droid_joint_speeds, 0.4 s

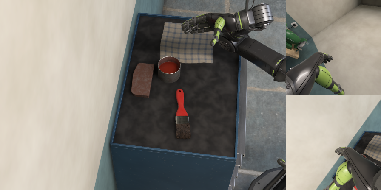R joints 42 79 35 128 -124 115 -52, 319 -492 352, 98 6 -18, 2 -97 -24, 96, tips 15 -23 117, 21 116 119, 4 116 120, -13 117 115, -28 114 95. L joints 55 18 -32 137 4 -76 127, 459 25 303, 50 -85 17, -84 -53 -14, 96, tips 15 12 123, 21 -106 124, 4 -106 125, -13 -107 122, -28 -104 102. Torso joints 367. Camera 1081 280 1530, -33 -47 -82, -80 60 -2

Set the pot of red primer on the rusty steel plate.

[-1.55, 0.02, 1.40, 0.00, 0.10, -0.01, -0.13, 0.00, 0.000, -0.006, -0.002, 0.000, 0.006, -0.004, 0.000, 0.006, -0.001, 0.000, 0.000, 0.000, 0.000, 0.000, 0.000, -0.01, 0.01, 0.00, 0.01, -0.01, 0.01, 0.00, 0.00, 0.000, 0.000, 0.000, 0.000, 0.000, 0.000, 0.000, 0.000, 0.000, 0.000, 0.000, 0.000, 0.000, 0.000, 0.000, 0.004]
